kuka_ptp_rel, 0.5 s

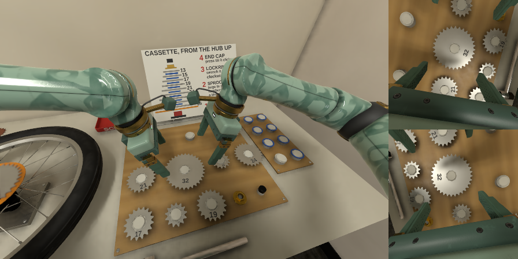R joints 91 45 -66 118 129 -108 17, 462 -123 123, 0 32 -95, 100 0 0, 101. L joints 127 23 -110 109 129 -66 7, 461 5 118, 0 -30 -95, -100 1 -1, 103. Torso joints 210. Base. Head -14 43. Camera 205 -21 442, 71 -18 -68, -25 -97 0

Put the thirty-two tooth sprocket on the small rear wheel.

R: PTP_REL {A1 -6.39, A2 0.84, A3 -0.97, A4 2.33, A5 -9.41, A6 4.56, A7 1.38}
L: PTP_REL {A1 -6.03, A2 -0.28, A3 -0.97, A4 -1.60, A5 -5.13, A6 1.59, A7 -4.90}
